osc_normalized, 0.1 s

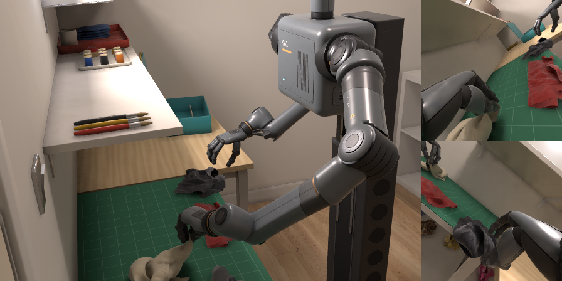R 272 -310 847, 41 4 -91, 91 6 41, 48, tips 17 15 123, 26 79 125, 6 79 125, -15 79 121. L 501 133 859, 18 -40 -90, -40 81 -44, 0, tips 15 -40 125, 24 -51 125, 6 -51 126, -13 -47 121. Base. Camera 732 1206 1581, -25 -89 -38, -95 29 -6

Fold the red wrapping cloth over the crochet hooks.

[-0.005, 0.006, 0.050, -0.003, 0.010, 0.012, -0.24, 0.000, -0.014, 0.000, 0.001, 0.012, 0.000, 0.000, 0.014, 0.000, -0.001, 0.012, 0.000, 0.000, 0.000, 0.000, 0.000, 0.000, 0.000, 1.00, 0.000, 0.000, 0.000, 0.000, 0.000, 0.000, 0.000, 0.000, 0.000, 0.000, 0.000, 0.000, 0.000, 0.000, 0.000]
